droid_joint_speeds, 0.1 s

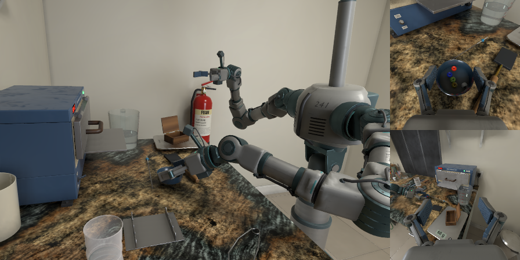R joints 24 55 30 137 -101 64 10, 447 -316 286, 88 48 -7, 48 -88 4, 96. L joints 76 46 -71 103 -125 40 26, 650 101 39, 68 -54 -50, -62 -78 0, 78. Torso joints 273. Base. Camera 761 779 376, -25 -92 -29, -97 24 6

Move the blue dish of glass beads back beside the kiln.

[0.00, 0.00, 0.00, 0.00, 0.00, 0.00, 0.00, 0.00, 0.02, -0.42, 0.12, -0.08, -0.63, 0.51, 0.69, 0.23, 0.000, 0.000, 0.000, 0.00]
